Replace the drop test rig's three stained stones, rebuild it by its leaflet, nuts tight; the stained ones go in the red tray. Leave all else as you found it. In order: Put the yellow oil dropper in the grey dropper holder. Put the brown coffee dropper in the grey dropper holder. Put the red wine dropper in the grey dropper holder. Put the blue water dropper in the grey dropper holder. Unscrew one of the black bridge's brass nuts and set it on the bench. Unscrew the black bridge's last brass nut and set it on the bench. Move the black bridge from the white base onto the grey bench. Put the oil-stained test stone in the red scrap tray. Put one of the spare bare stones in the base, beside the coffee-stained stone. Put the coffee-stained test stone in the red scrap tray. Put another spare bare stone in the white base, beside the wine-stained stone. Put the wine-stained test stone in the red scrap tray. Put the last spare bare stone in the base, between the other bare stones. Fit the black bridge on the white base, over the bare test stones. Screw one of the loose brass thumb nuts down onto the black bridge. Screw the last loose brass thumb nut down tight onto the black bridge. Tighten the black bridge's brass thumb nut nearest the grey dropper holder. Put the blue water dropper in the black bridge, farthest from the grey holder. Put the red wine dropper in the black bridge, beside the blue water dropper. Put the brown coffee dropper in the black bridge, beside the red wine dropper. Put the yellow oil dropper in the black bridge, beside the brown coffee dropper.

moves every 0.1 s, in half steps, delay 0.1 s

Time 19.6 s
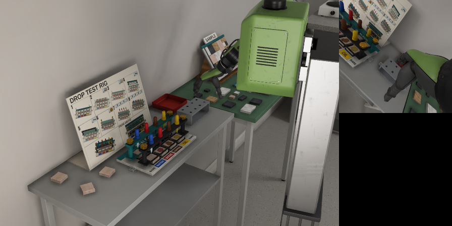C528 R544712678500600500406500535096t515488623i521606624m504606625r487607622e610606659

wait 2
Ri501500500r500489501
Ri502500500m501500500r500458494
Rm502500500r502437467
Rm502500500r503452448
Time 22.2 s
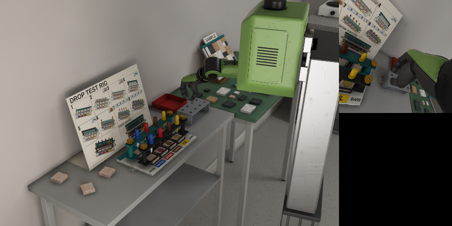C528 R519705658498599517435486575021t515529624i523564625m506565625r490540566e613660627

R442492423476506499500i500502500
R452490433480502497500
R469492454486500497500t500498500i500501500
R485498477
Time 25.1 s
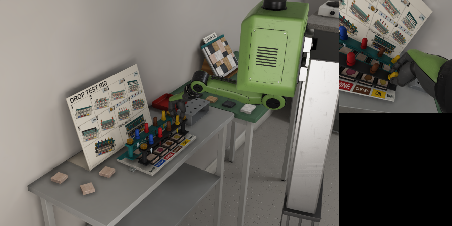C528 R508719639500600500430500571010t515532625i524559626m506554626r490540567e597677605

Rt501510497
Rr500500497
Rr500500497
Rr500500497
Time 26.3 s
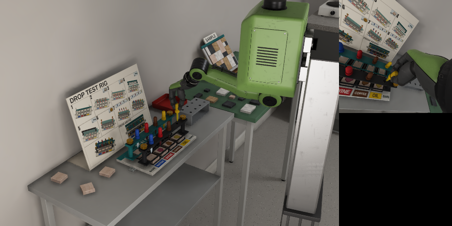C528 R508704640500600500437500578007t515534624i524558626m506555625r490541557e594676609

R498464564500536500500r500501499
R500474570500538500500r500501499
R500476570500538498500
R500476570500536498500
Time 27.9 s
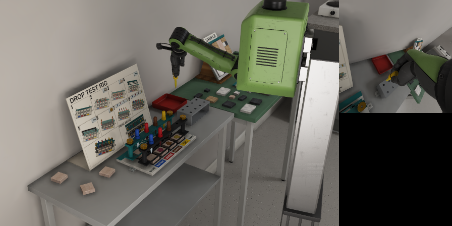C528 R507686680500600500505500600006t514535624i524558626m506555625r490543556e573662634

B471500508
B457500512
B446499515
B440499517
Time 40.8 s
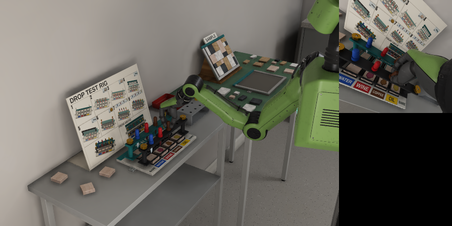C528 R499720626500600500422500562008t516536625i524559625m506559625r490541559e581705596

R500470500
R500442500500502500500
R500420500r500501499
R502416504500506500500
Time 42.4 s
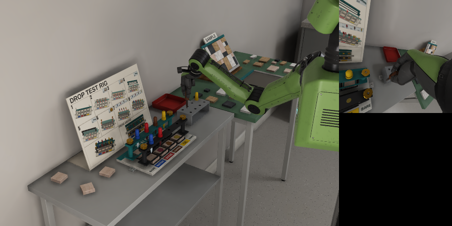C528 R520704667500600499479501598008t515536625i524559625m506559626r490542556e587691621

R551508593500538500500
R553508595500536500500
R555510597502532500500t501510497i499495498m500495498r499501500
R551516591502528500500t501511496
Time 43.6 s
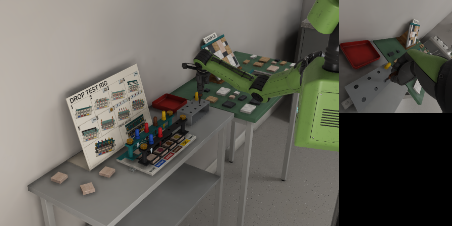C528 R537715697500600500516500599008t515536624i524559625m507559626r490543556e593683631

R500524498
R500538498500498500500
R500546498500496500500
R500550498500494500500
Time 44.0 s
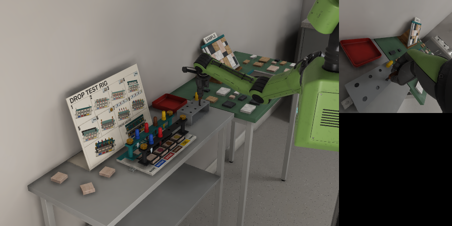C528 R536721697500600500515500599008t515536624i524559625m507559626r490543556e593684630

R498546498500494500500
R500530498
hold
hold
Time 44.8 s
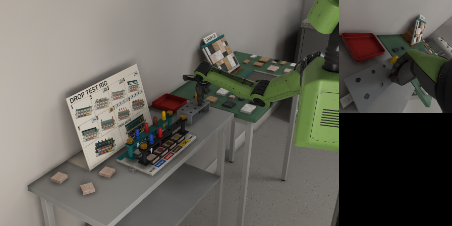C528 R536728697500600500512500599009t515535625i524559625m507559626r490543556e594687628

Rt500497500i500504500m500504500
Rt500496500i500505500m500505500
R498500500t500494500i500505500m500506500r500499504
Rr500498506
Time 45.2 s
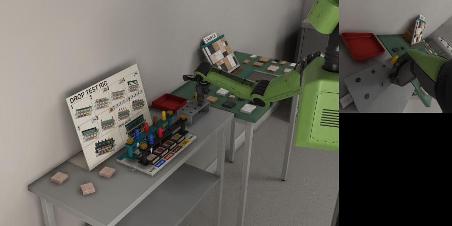C528 R537728697500600500512500599018t515531625i524564625m507564626r490543557e594687628

Rm500502500r500498506
Rr500499505
hold
Rr500500502
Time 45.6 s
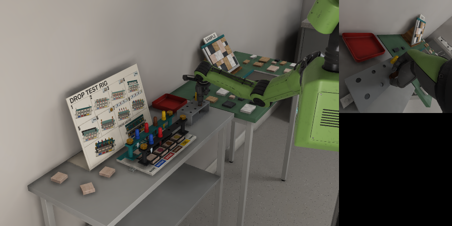C528 R536728697500600499512501599024t515527625i524566625m507567626r490540564e594687628

hold
Rr500500501
hold
R500494500
R500468502502502500500
R498438500502504500500
R489426481500500500500
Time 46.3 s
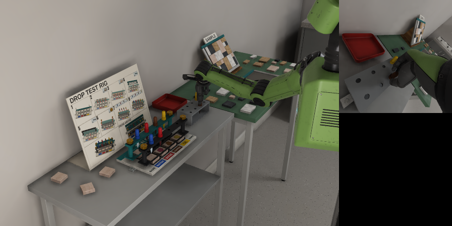C528 R536726697500600500512500599024t515527625i524566625m507567626r490540566e594686629

R478434459500494500500
R462454432500482500500
R453476415500472500500
R449490407498466498500
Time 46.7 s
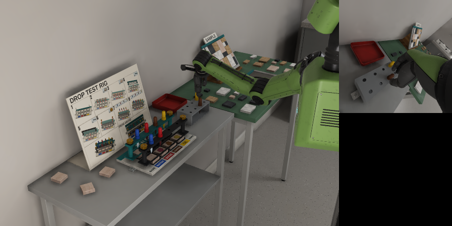C528 R532713690500600501508499600024t515527625i524566625m507567626r490540566e593686629

R449492409498464498500
R449490413498462500500
R451490415500462500500
R453492417500462500500
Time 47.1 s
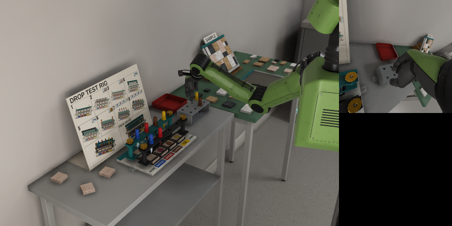C528 R522711671500600500483500599024t515527625i524566625m507567626r490540566e591692623

R453492417498462500500
R453492419498464500500
R453490419500464500500
R453490419500462500500
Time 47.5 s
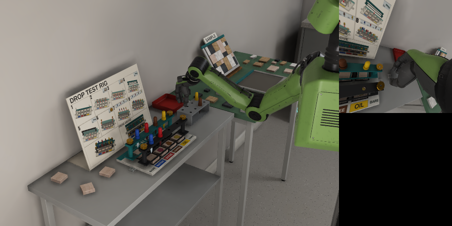C528 R513709655500600500457500590024t515527625i524566625m507567626r490540566e586696615

R453490419500462500500
R453492419500462500500
R453492417500464500500
R453490417498464500500
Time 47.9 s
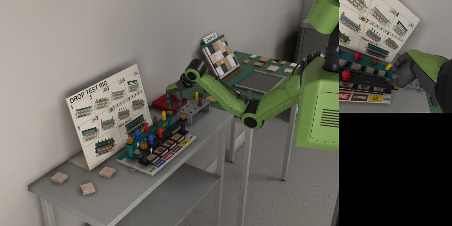C528 R504707639500600500435500576024t515527625i524566625m507567626r490540566e580699606

R453490415500464500500
R453492415500462500500
R455500417500464500500
R467528440500476500500
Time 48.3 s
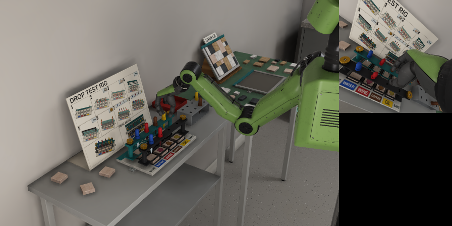C528 R494705622500600500417500556024t515527625i524566625m507567626r490540566e572700596

R482562467500486502500
R495576488
R498564496498498500500
R500536498
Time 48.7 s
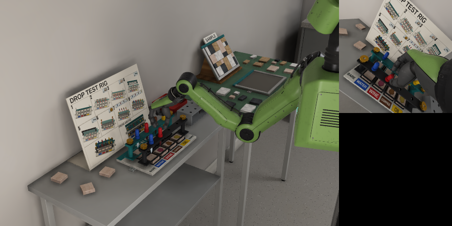C528 R490715614500600500411500545024t515527625i524566625m507567626r490540566e573704589

R500512498500500500500
hold
R500500500
Rt500505500i499497500m500495500
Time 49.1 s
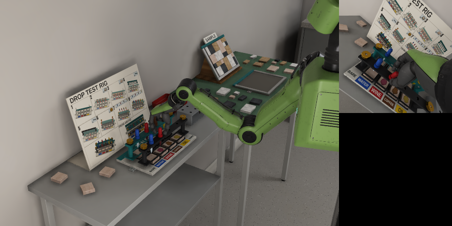C528 R490720613500600500411500545024t515527625i524566625m507567626r490540566e575705588

Rt500506500i499496500m500494500
Rt500506500i500496501m500494500
Rt500505499i500496500m500494499
Rt500505500i500494500m500494500
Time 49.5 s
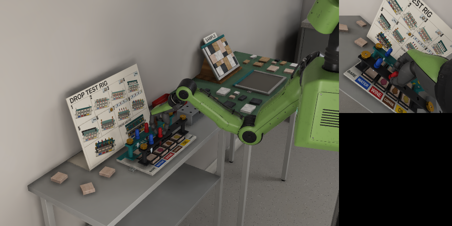C528 R490720613500600500411500545014t515533625i524563626m507561626r490540566e575705588

Rt500501500i500494500m500499500
Rt499500500i500494500
Rt500505498i500498499m499497498
Rt501511497i499498498m499494498r500500498
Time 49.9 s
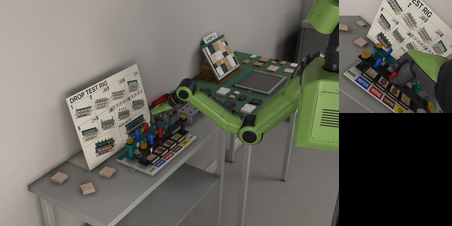C528 R490720613500600500411500545010t515533625i524557626m507559626r490540566e575705588

Rr500500497
Ri499496498r500500497
Rr500500497
Rt501509497r500500497
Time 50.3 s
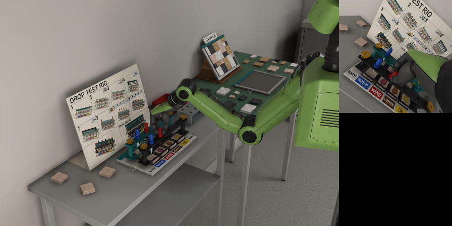C528 R490720613500600500411500545008t515535624i524558625m506557626r490540563e575705588

Rr500500497
Rt501510497i499495499m500495498r500501497
R500494500r500501497
R500470500
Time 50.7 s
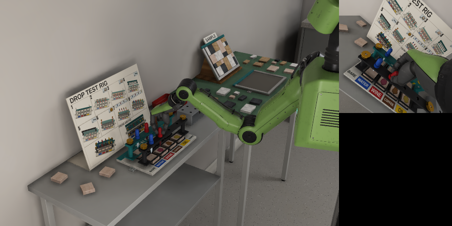C528 R490720614500600500411500545007t515535624i524558625m506557626r490541559e575705588

R500442500r500501498
R500420500500502500500i499494498
R502418504500504500500t501511497r500501499
R512438533500514500500m500494498r500501499
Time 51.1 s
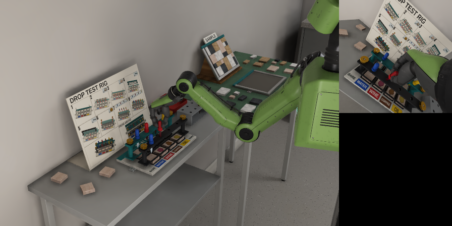C528 R490710614500600500411500545007t515535624i524558626m506557626r490542557e571702589

R526468566500528500500
R535490588500536500500i498494498m500494497
R537502594500538500500t501512496
R537506594500538500500
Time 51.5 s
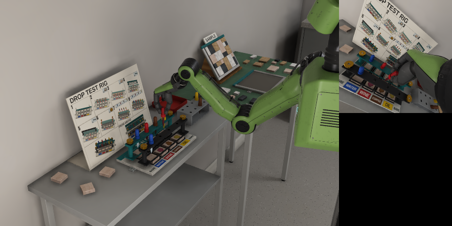C528 R494701624500600500419500559007t515535625i524558626m506557626r490543556e571698598

R537508594500538500500
R539508596500538500500
R540508600500538500500
R540506602500538500500
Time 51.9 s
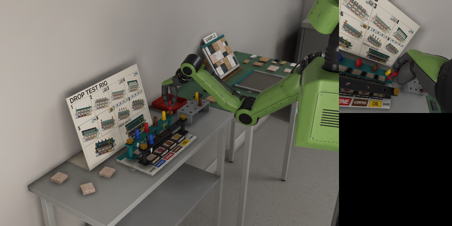C528 R501703643500600500438500579007t515536624i524558626m507557625r490543556e576695609

R540506602500538500500
R542508603500536500500
R544508605502536500500
R544506605502532500500
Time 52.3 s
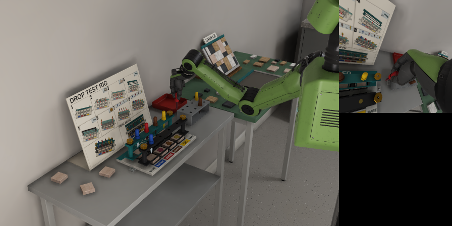C528 R509705664500600499462501592007t515536624i524558626m507557625r490543556e581690618

R544508605502530500500
R542510605500526500500
R541516596500522500500
R528536566502512500500
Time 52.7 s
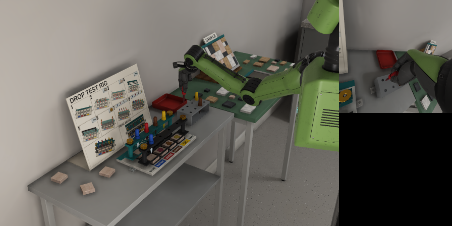C528 R518706686500600499483501598007t515536624i524558626m507557625r490543556e583682626

R514554531502504500500
R506542506
hold
R500502498
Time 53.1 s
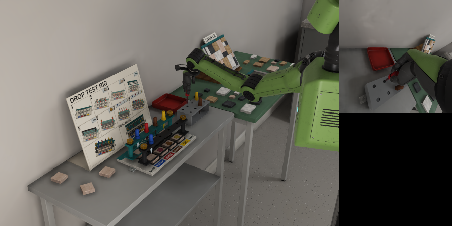C528 R521715695500600499488501599007t515536624i524558626m507557625r490543556e584681628

hold
R500502500
R502510498
R502522498
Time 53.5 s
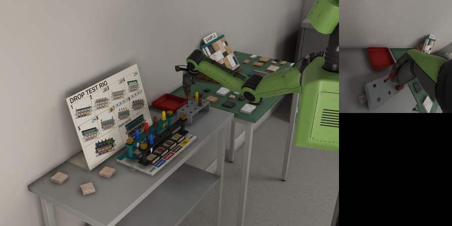C528 R521715695500600500488500599007t515536624i524558626m507557625r490543556e584681628

R502536498
R500546500500498500500
R498552498500496500500
R498548498500494500500
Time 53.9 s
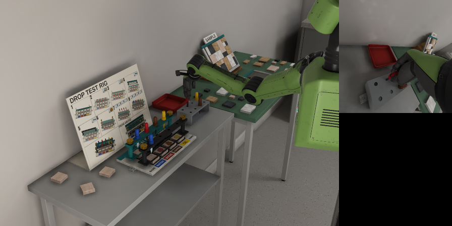C528 R522722695500600500487500599007t515536624i524558626m507557625r490543556e585683627

R498530498
hold
hold
hold
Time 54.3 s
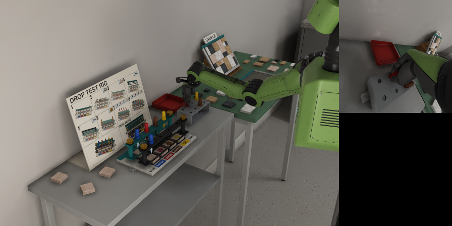C528 R522728695500600500485500599007t515535624i524558626m507557625r490543556e585685626

Rt501506499i499497499m500497499
Rt500499500i500499500m500499500
Rt500499500i500502500m500502500
Rt500498500i500503500m500503500
